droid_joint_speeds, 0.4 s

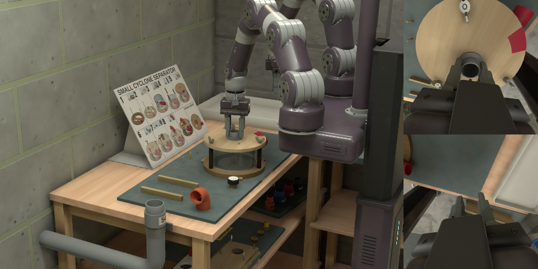R joints 36 16 32 96 -1 36 -64, 360 -407 218, 0 -1 -100, 48 -88 1, 30. L joints -40 38 24 86 1 31 -36, 383 -87 137, 0 -1 -100, -97 -24 0, 36. Torso joints 803. Base. Camera -493 1801 876, 44 -83 -34, -88 -47 0

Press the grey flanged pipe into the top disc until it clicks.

[0.00, -0.01, 0.00, 0.01, 0.00, 0.00, 0.00, 0.68, -0.01, -0.05, -0.01, 0.03, 0.00, 0.02, 0.01, 0.72, -0.001, 0.000, 0.000, 0.000]
